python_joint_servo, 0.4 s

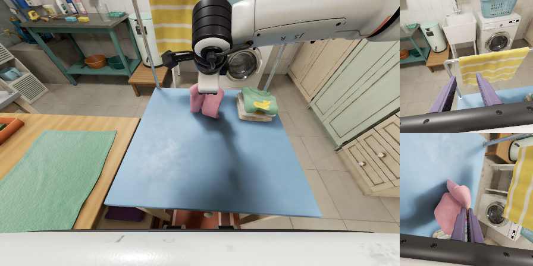R joints 113 16 -103 101 -111 78 1, 564 -25 967, 65 -3 -76, 76 -2 65, 5. L joints 132 31 -103 83 -97 68 53, 657 153 1207, 81 -4 -58, -5 -100 0, 50. Torso joints 267. Base. Head 0 52. Camera 145 0 1229, 61 0 -79, 0 -100 0
right.servo_j([1.973, 0.282, -1.791, 1.768, -1.932, 1.367, 0.015])
right.gripper.move(0.005)
left.servo_j([2.306, 0.535, -1.793, 1.447, -1.701, 1.188, 0.921])
left.gripper.move(0.050)
torso.move(0.267)
base.move(0.000, 0.000, 0.000)
head.move(0.001, 0.909)

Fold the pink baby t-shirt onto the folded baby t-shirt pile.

right.servo_j([2.006, 0.375, -1.785, 1.796, -1.946, 1.352, -0.047])
right.gripper.move(0.007)
